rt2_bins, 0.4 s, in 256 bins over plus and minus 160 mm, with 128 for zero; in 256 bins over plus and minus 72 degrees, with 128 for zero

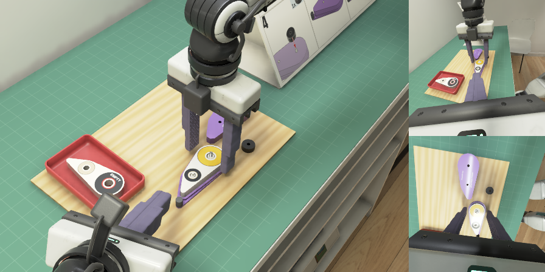R 463 -200 35, 0 0 -100, -91 41 0, 60. L 490 -44 96, -7 -87 -49, -100 7 0, 0. Base. Camera 346 326 652, 16 -66 -73, -97 -26 3

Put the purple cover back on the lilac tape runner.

0 125 101 148 128 128 128 115 128 128 128 128 128 128 255 128 128 128
